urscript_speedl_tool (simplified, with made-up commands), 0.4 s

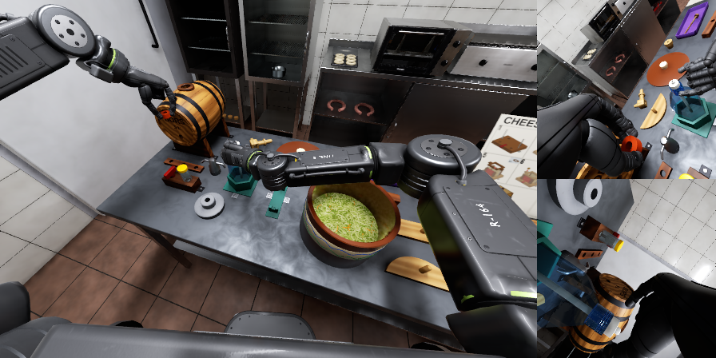R -101 352 435, -11 24 97, -99 5 -12, 36, tips 12 6 105, 12 73 105, 5 37 60, -8 34 52, -18 33 48. L -273 243 447, 0 100 0, -68 0 -74, 16, tips 12 -22 104, 20 -50 106, 5 -52 106, -9 -36 47, -18 -36 43. Base. Head 3 49. Camera 546, 0 75 66, 100 0 0

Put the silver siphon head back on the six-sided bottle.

right: speedl(in_tool([-0.078, -0.129, -0.144, -0.10, 0.24, 0.01]), a=5)
right: rq_move(139)
right: set_thumb([0.000, 0.000, 0.000])
right: set_index([0.000, 0.000, 0.000])
right: set_middle([0.000, 0.000, 0.000])
right: set_ring([0.000, -0.001, 0.006])
right: set_little([0.000, 0.000, 0.000])
left: speedl(in_tool([0.124, -0.130, 0.067, 0.00, 0.01, -0.56]), a=5)
left: rq_move(252)
left: set_thumb([0.000, 0.000, 0.000])
left: set_index([0.000, 0.000, 0.000])
left: set_middle([0.000, 0.000, 0.000])
left: set_ring([0.000, 0.000, 0.000])
left: set_little([0.000, 0.000, 0.000])
set_base([0.000, 0.000, 0.000])
set_head([0.00, 0.00])
